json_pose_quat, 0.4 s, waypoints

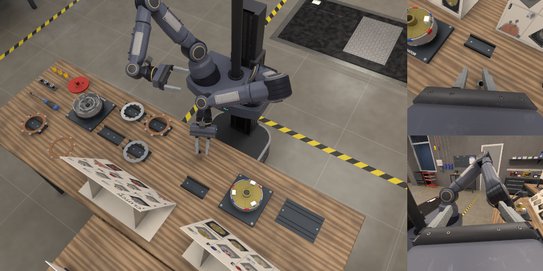R 344 -59 283, -31 95 -7, 94 32 9, 110. L 517 144 100, 59 26 -77, 39 -92 0, 33. Base. Camera 1069 614 1329, -42 -35 -84, -55 83 -7
{"right": {"position": [0.344, -0.059, 0.283], "rotation": [0.534, -0.400, -0.612, -0.424], "gripper": 0.110}, "left": {"position": [0.517, 0.144, 0.100], "rotation": [0.070, -0.921, -0.189, -0.334], "gripper": 0.033}, "base": [0.000, 0.000, 0.000]}

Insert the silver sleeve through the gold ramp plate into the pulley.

{"right": {"rotation": [0.533, -0.400, -0.613, -0.425]}, "left": {"position": [0.509, 0.116, 0.084], "rotation": [0.065, -0.915, -0.159, -0.365]}, "base": [0.000, 0.000, 0.001]}
